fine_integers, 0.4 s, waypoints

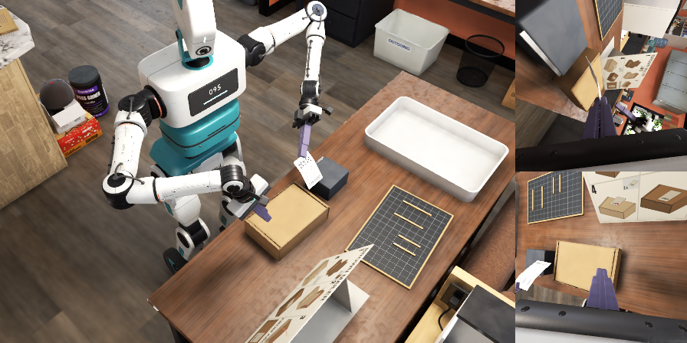R 511 -111 190, 13 38 -92, 2 -93 -38, 0. L 397 170 179, 58 -73 -37, 57 4 82, 0. Base. Camera 1129 -709 1408, -48 44 -76, 68 74 0
51089,-11128,19016,-27489,20,-1868,0,39656,17046,17902,16329,10670,1170,37,0,0,0

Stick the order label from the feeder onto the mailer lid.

51091,-11112,18993,-27485,18,-1864,27,47007,2755,17879,16513,10354,901,333,3,-5,-2
